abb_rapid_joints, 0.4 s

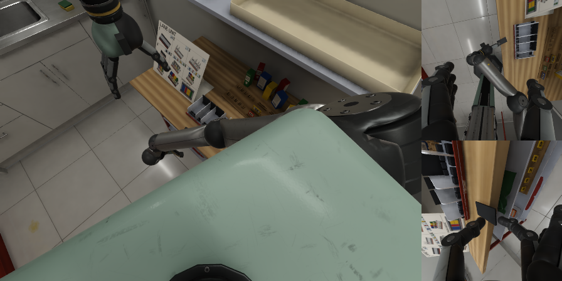R joints 37 -5 -79 47 -42 -95 -12, 509 -74 21, 39 -66 -65, -33 56 -76, 22, tips 0 -21 145, 23 103 129, 0 19 147, -23 98 133. L joints 130 3 -110 92 -71 39 -91, 484 -38 503, 0 0 -100, 0 -100 0, 126, tips 0 76 145, 23 -74 147, 0 -74 147, -23 -74 147. Torso joints 917. Base. Head -31 66. Camera 106 -31 820, 35 -21 -91, -52 -86 0
T_ROB_R: MoveAbsJ [37.2,-4.8,-79.0,47.4,-42.2,-94.9,-11.7], vmax, fine, tool0;
T_ROB_R: g_MoveTo 21.8;
T_ROB_R: Set_thumb [0.0,-20.7,145.1];
T_ROB_R: Set_index [23.0,102.6,129.1];
T_ROB_R: Set_middle [0.0,18.8,146.6];
T_ROB_R: Set_ring [-23.0,98.0,133.2];
T_ROB_L: MoveAbsJ [130.4,3.0,-109.9,92.4,-70.8,39.5,-90.9], vmax, fine, tool0;
T_ROB_L: g_MoveTo 126.1;
T_ROB_L: Set_thumb [0.0,75.7,144.9];
T_ROB_L: Set_index [23.0,-74.0,146.6];
T_ROB_L: Set_middle [0.0,-74.0,146.6];
T_ROB_L: Set_ring [-23.0,-74.0,146.6];
Set_torso [916.5];
Set_base [0.0,0.0,0.0];
Set_head [-31.1,66.0];

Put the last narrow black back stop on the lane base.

T_ROB_R: MoveAbsJ [38.3,-4.8,-81.8,44.2,-40.4,-90.6,-12.2], vmax, fine, tool0;
T_ROB_R: g_MoveTo 22.4;
T_ROB_R: Set_thumb [0.0,-21.1,144.5];
T_ROB_R: Set_index [23.0,102.5,128.7];
T_ROB_R: Set_middle [0.0,19.2,146.4];
T_ROB_R: Set_ring [-23.0,104.8,127.3];
Set_base [0.1,0.2,0.0];
